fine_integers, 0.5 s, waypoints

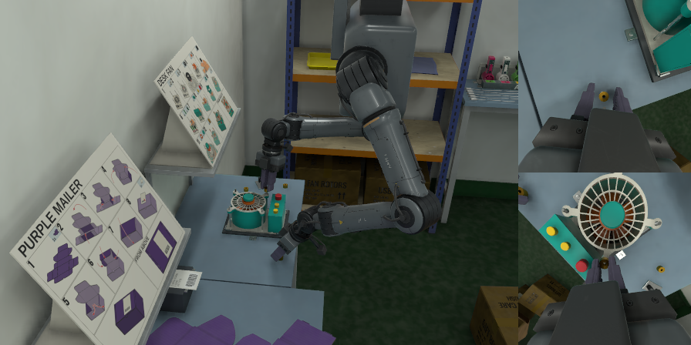R 317 -73 118, 8 19 -98, 90 -44 -1, 17. L 243 173 25, 48 -24 -85, -45 -89 0, 36. Base. Camera 101 1527 1134, 13 -85 -51, -99 -15 0
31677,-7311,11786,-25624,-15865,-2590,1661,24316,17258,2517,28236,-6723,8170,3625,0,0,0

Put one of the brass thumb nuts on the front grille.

31666,-7362,10595,-25629,-15864,-2594,1035,24316,17192,2029,28247,-6701,8041,2964,-8,-6,-1
